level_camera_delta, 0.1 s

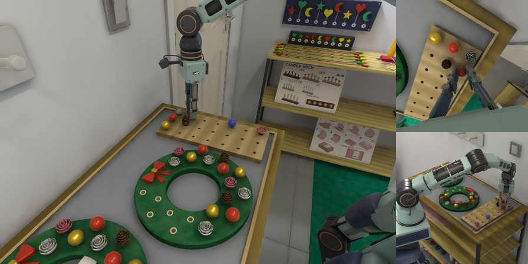R -18 416 691, 0 100 0, -33 0 94, 25. Base. Camera 471, 1 59 81, 100 -1 0

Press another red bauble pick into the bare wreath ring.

R500499500500500500491 B500500500
